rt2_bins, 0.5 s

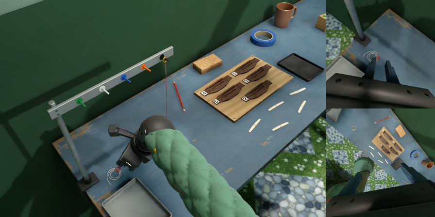R 458 -583 549, 0 0 -100, 0 -100 0, 110. L 932 -362 65, 50 -29 -82, -49 -87 1, 26. Camera 834 123 761, -4 -69 -72, -99 10 -5

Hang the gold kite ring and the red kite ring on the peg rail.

0 128 128 128 128 128 128 0 134 130 119 133 136 129 195
